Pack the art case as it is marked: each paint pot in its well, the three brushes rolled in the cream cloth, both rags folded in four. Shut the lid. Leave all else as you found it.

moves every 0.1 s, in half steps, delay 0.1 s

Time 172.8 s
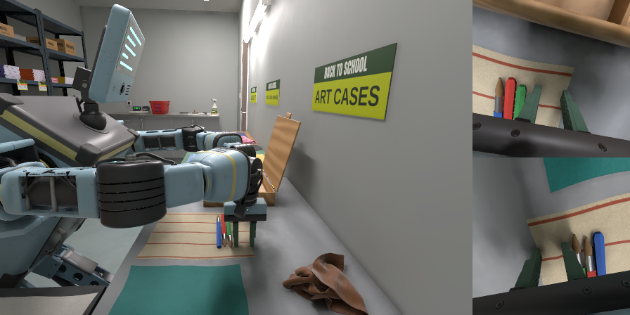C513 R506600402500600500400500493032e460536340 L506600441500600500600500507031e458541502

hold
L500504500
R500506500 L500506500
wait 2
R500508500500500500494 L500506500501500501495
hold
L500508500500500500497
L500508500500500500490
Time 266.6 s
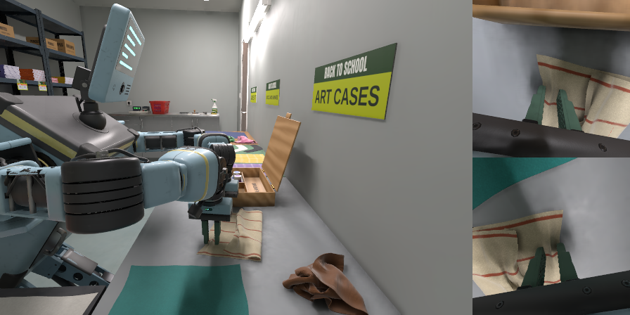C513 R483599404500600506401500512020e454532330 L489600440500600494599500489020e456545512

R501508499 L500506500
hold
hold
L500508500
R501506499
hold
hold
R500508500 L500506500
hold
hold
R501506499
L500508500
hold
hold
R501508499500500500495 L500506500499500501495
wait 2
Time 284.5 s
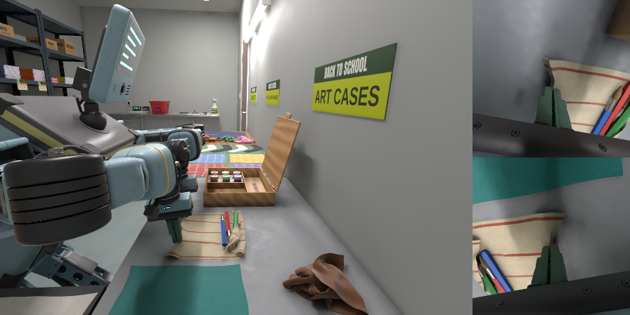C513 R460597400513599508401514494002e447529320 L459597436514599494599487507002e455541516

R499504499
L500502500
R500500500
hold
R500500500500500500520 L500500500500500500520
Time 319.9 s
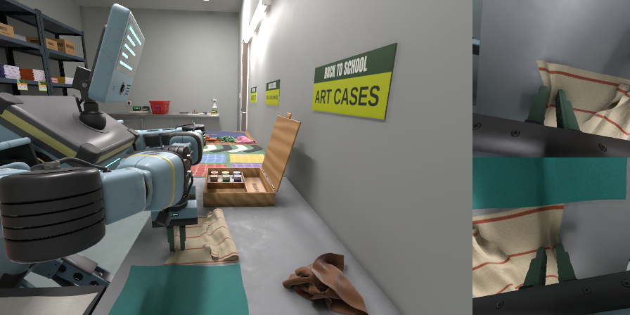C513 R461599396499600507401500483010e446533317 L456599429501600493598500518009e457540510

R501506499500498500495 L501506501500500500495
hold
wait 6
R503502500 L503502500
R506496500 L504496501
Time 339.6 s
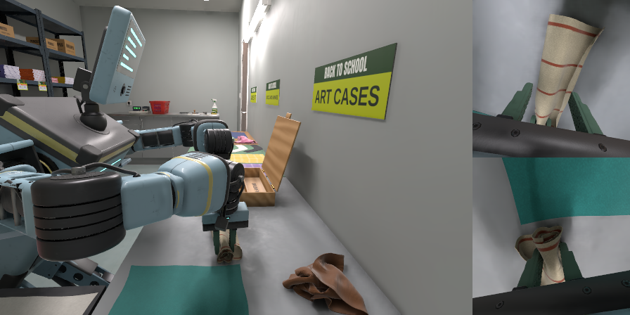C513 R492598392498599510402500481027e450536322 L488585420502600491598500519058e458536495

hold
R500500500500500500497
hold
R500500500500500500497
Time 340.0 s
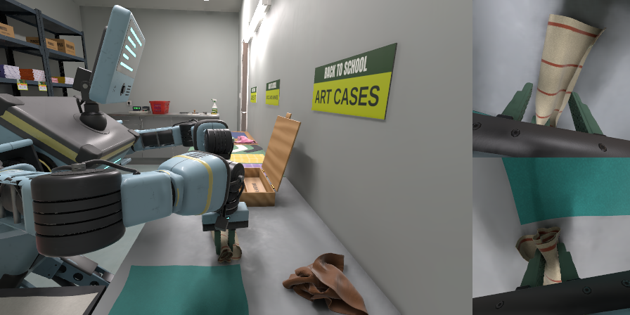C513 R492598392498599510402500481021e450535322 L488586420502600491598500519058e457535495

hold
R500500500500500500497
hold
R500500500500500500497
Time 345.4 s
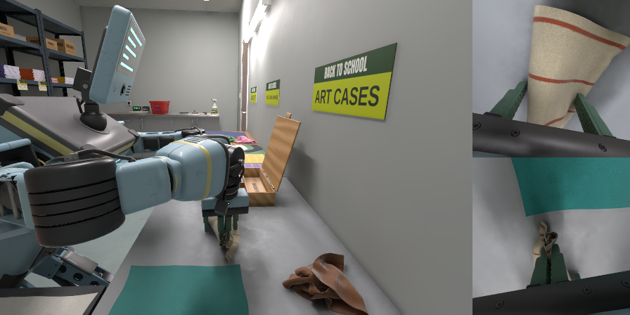C513 R492589392498599510402500481004e450531323 L490599420502599488599500517077e458543497

L496500499
L497500500500500500496
L497500500
L499500501500500500496
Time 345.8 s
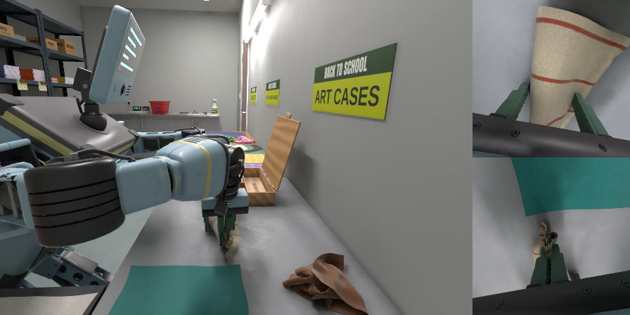C513 R492589392498599510402500481004e450531323 L489599419502599488599500517069e458543497

L500500500
L500500500500500500496
hold
L500500500500500500496
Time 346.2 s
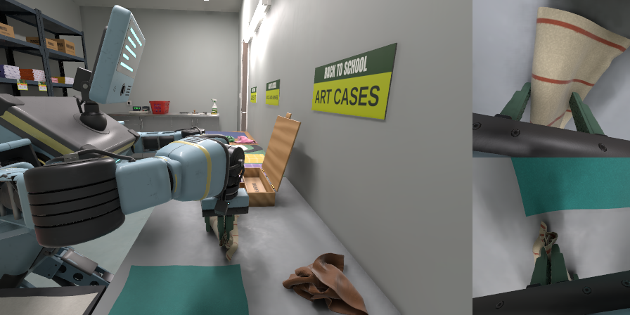C513 R492589392498599510402500481004e450531323 L489599419502599488599500517061e458543497

hold
L500500500500500500496
hold
L500500500500500500496
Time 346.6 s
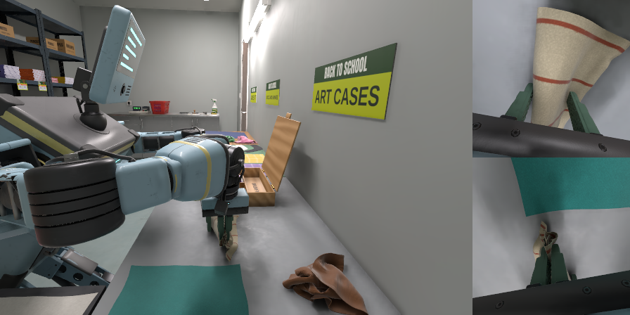C513 R492589392498599510402500481004e450531323 L489599419502599488599500517053e458543497

hold
L500500500500500500496
hold
L500500500500500500496
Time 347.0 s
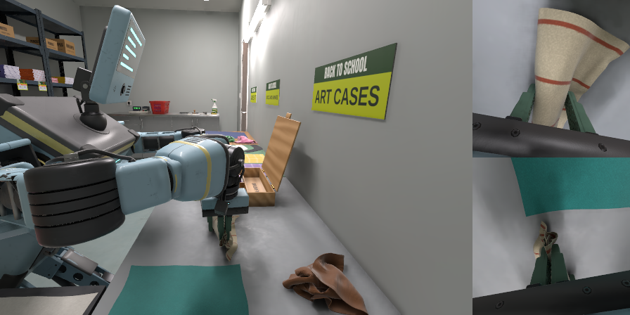C513 R492589392498599510402500481004e450531323 L489599419502599488599500517045e458543497

hold
L500500500500500500496
hold
L500500500500500500496
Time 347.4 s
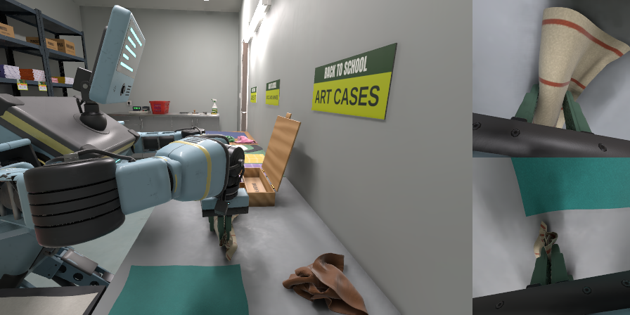C513 R492589392498599510402500481004e450531323 L489599419502599488599500517037e458543497

hold
L500500500500500500496
hold
L500500500500500500496
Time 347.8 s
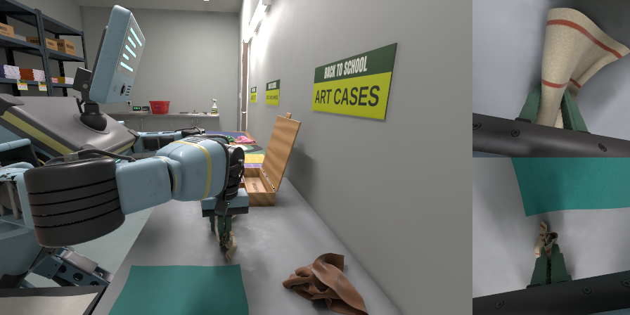C513 R492589392498599510402500481004e450531323 L489599419502599488599500517031e458543497

hold
L500502500500502500496
hold
hold
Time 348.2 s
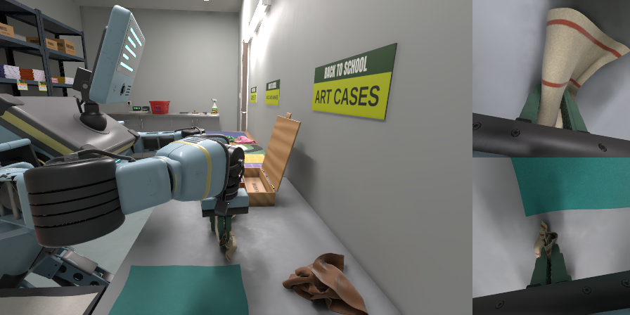C513 R492589392498599510402500481004e450531323 L489598419502599488599500517030e458543497

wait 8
R500498500 L500498500
R500494500 L500494500500500500500
R500490500 L500490500501500501500
R500490500 L500484500503500500500
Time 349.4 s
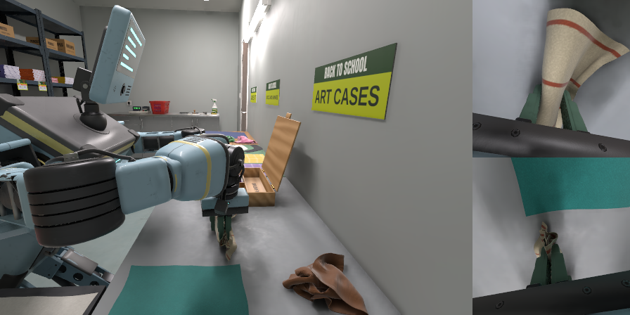C513 R492589392498599510402500481004e450531323 L489598419502599488599500517030e458543497

R500488500500502500500 L500482500503500500500
R500488500 L500482500504500501500
R500488500 L501480499504500501500
R500488500 L500482500503498500500
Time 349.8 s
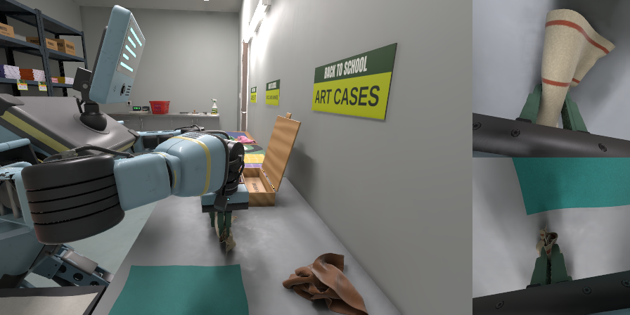C513 R492586392498599510402500482004e450530323 L489594419501600490599501517030e458541495

R500492500 L500488500503498500500
R500496500 L500492500503500500500
R500498500
L500498500
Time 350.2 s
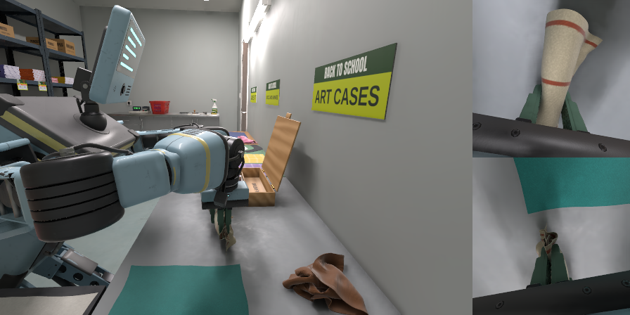C513 R492584392498599510402500482004e449530323 L489592419501600493598500517030e458539494

hold
hold
R500500500500500500537
hold
hold
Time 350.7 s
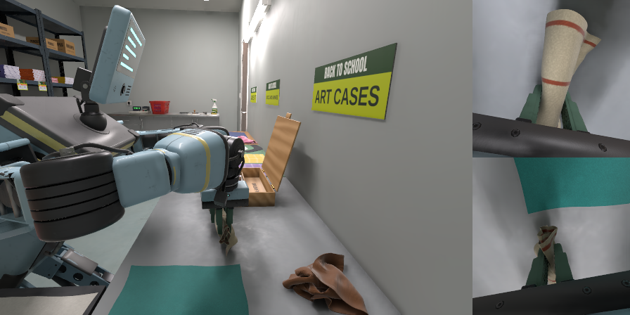C513 R492584392498599510402500482019e449529323 L489591419501600493599500517030e458539494

hold
hold
hold
hold
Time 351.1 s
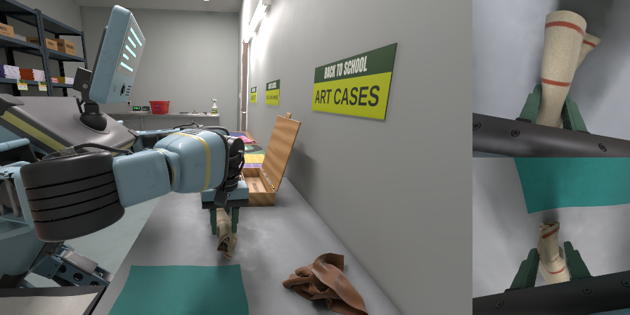C513 R492584392498599510402500482041e449529323 L489591419501600493598500517030e458539494

hold
R501500496
R503498486e494492494
R504494473
R507490462
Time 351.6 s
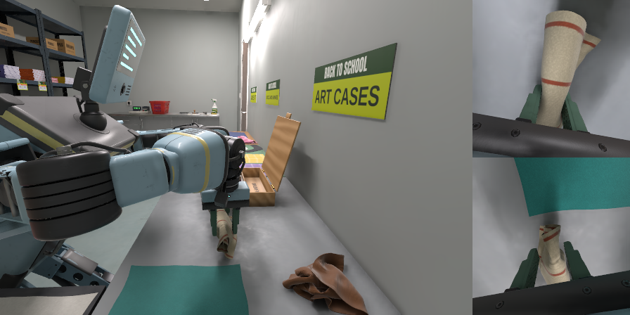C513 R493584390498599510402500482041e449529322 L489591419501600493598500517030e458539494

R509490453
R515486450497498500500
R522474452
R532460453500500500500
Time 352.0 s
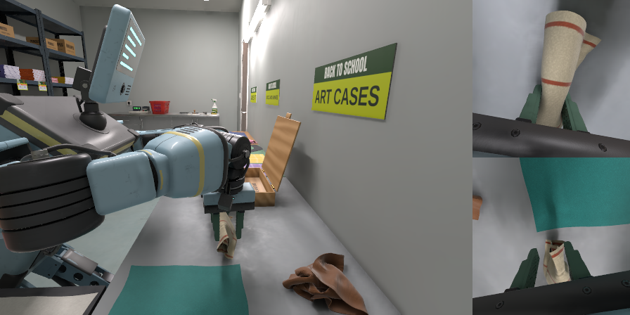C513 R495581380498600509402500481041e445529317 L489591419501600493598500517030e458539494

R535458459
R529466467
R518478481
R507490493
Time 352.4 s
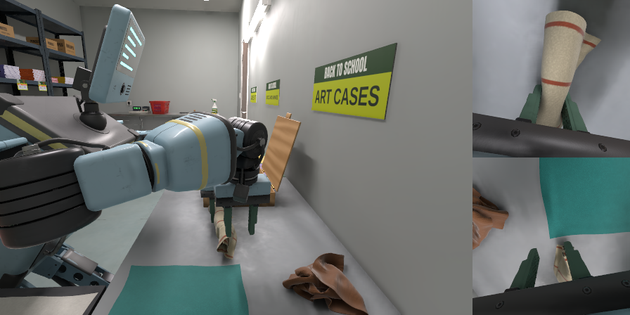C513 R502572372498599510402500481041e445527317 L489591419501600493598500517030e458539494

hold
hold
L501494501
L501486501
L503476503503500500500
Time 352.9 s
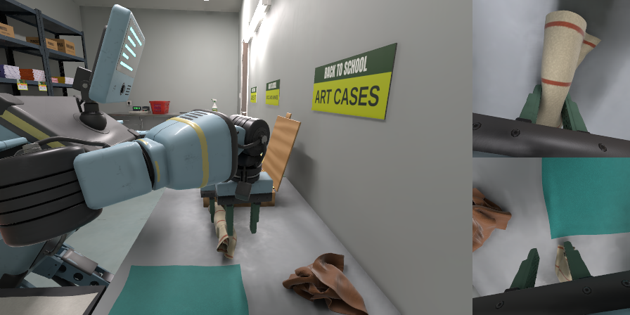C513 R503572372498599510402500481041e445527317 L489591419501600493599500517030e458538494

L504468507
L506460511504500501500
L509454517504500501500e496468499
L512450522504502501500
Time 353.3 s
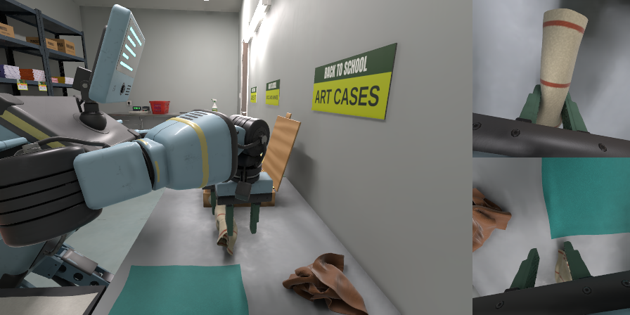C513 R503572372498599510402500481041e445527317 L490584421501600495598500517030e457535493

L517450531503502500500
L520456539503502500500
L520462548503502500500
L522472561503502500500
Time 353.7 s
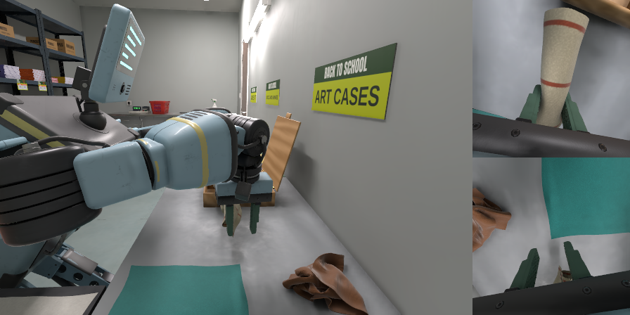C513 R503572372498599510402500481041e445527317 L494574428500600497599500516029e456529496

R500500500 L523482570501504501500
L525490577500504500500e494492552
Re499494501 L525496580
L525498583500504500500
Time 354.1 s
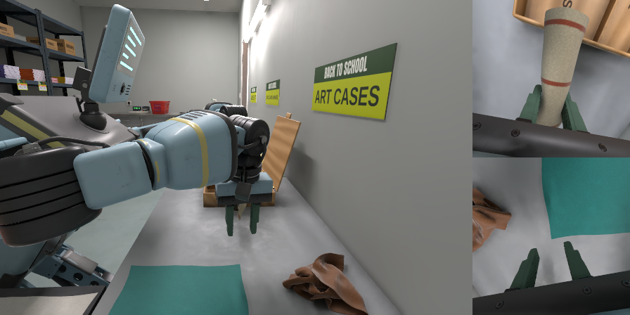C513 R503572372498599510402500481041e445527317 L499569443500600498599500514029e455527506

L525498586501504501500
L525500586501502501500
L525498583501504499500
L526498585501504499500
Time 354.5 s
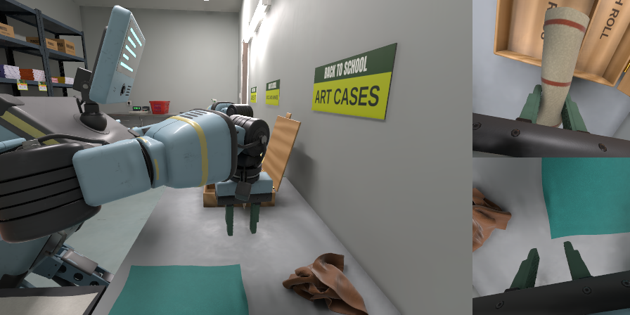C513 R503572372498599510402500481041e444526317 L504569462500600499599500511029e453528517

L526498585e485496538
L525500583501502501500
L524498582501504501500
L522502578
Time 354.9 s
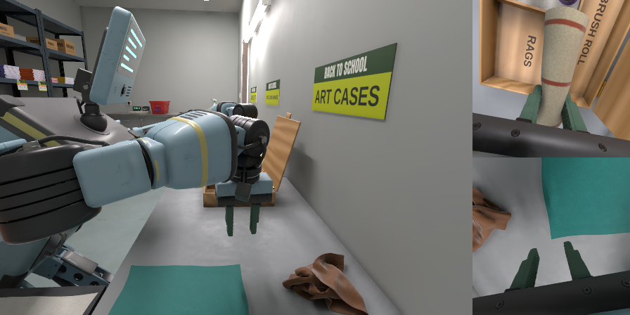C513 R502572372498599510402500481041e444527317 L510569481500600500600500509029e450529526

L519504575500502503500
L519508572500502506500
L518508565500500506500
L512510556500500506500e497500506
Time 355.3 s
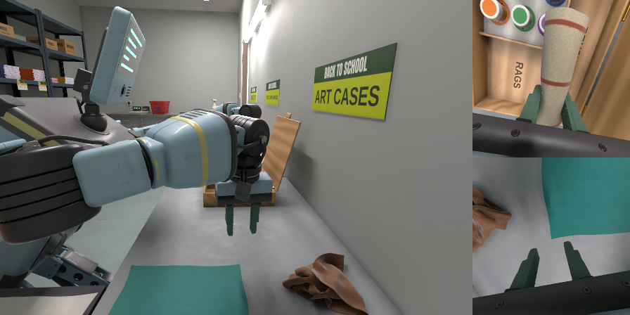C513 R503572372498599510402500481041e444527317 L514570497497600499600503507029e448531531

L508508547500500506500
L507506532500500503506
L506506520
L502500510501500501500
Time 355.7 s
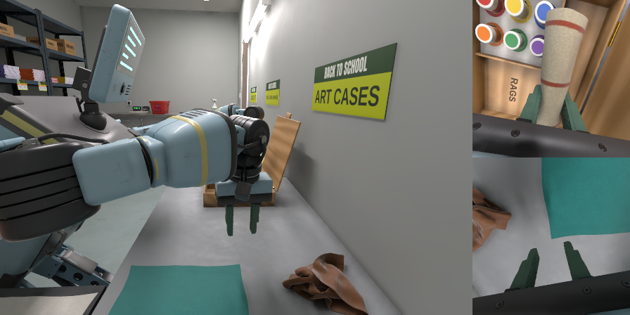C513 R502572372498599510402500481041e444526317 L516572508493600499600507507029e448531531

L500498503
hold
L500500500500500500496
hold
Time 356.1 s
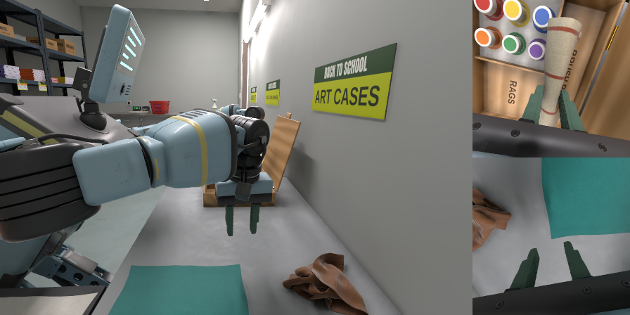C513 R502572371498599510402500481041e444526317 L517572509493600500600507507025e448531531

L500502500499500499496
hold
L500500500500500500496
hold
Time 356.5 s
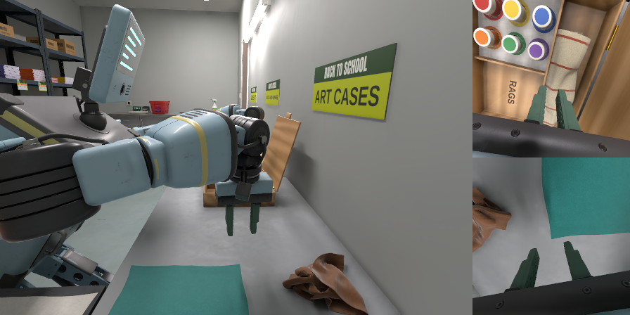C513 R503572372498599510402500481041e444526317 L517572509493600499600507507017e448531532

L500500500500500500497
hold
L500500500500500500497
hold
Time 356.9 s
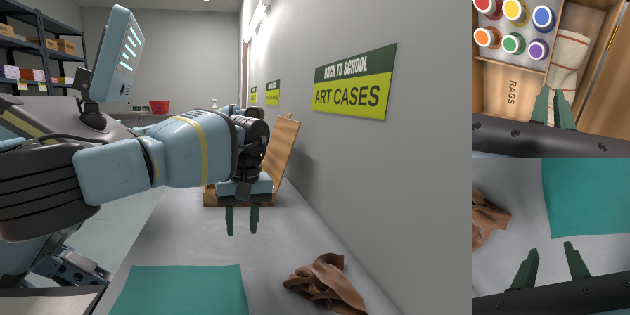C513 R503572371498599510402500481041e444526317 L517572509493600499600507507010e448531531

L500500503500500500540
L500502514497500497540
L499504530493500496540
L498508551490500493540
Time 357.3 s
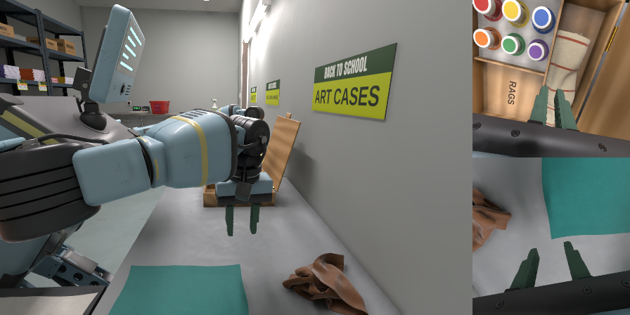C513 R503572371498599510402500481041e444526317 L517572510494600499600506507019e447532533

L498510568486500489537
L498510579483500489500
L497510581483500489500
L498510576484500487500
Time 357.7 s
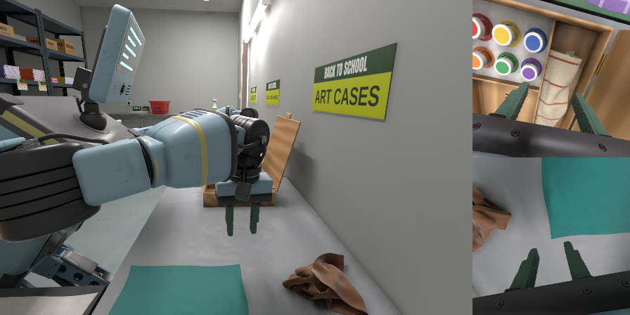C513 R503572372498599510402500481041e444526317 L516574524501599489600500506071e441535543

L498510571486500489500e469508537
L499506552489500492500
L500502534491500494500
L500502514
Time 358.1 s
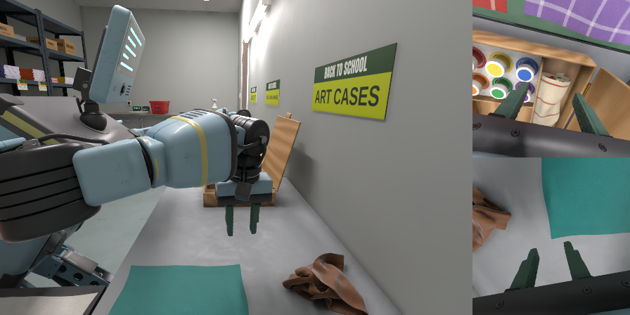C513 R502572372498599510402500481041e444526317 L516576540509597478599492507071e435538551

hold
hold
hold
hold
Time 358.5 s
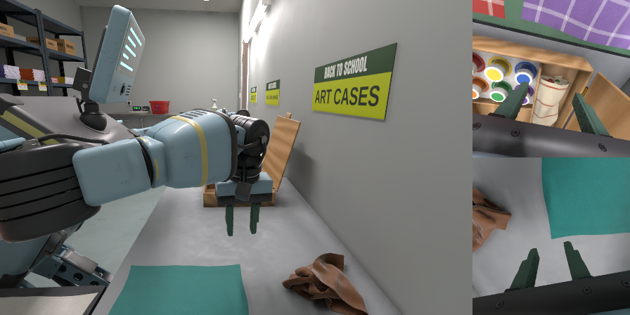C513 R503572371498599510402500481041e444526317 L515576541510597476599491507071e435538552

L497500500
L493500499 B502502499
L490500499 B504503498
L490502499 B505504497
L486500497500498500500 B506505497
